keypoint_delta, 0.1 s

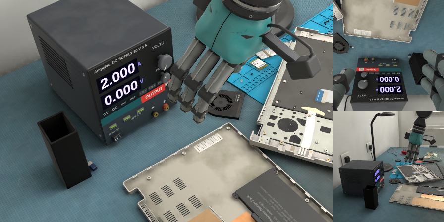R 27 355 399, -26 95 15, -66 -7 -75, 78, tips 0 -48 122, 19 46 123, 0 46 123, -19 46 123. Camera 1325, -5 71 71, 100 8 0

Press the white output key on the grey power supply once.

R508529517465490513484489509t500498499i500498500m500498500r500498500
